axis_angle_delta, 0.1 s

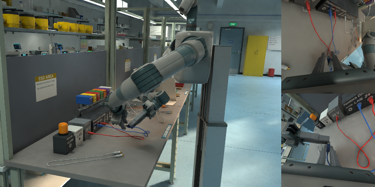R 390 126 916, 72 39 -58, -21 -68 -71, 14. L 432 128 919, -20 -67 -71, -21 -68 70, 27. Base. Camera 392 1532 1405, -3 -98 -21, -100 3 4

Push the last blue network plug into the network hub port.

right position: 0.0 0.0 0.0; gripper: 0.0
left position: 1.0 3.8 3.6; rotation: 0.97 -0.24 -0.03 1.2
base: 0.0 0.0 0.0
